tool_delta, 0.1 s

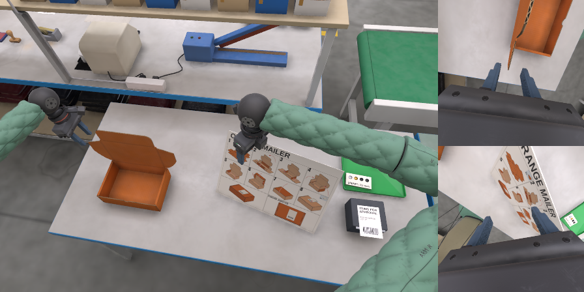R 54 782 459, -1 100 0, 71 1 70, 80. L -573 882 604, 21 97 -6, -18 -2 -98, 41. Base. Camera 1125, -5 85 53, 100 6 0

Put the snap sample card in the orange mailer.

R500500500 L488506499500500500500 B502489500
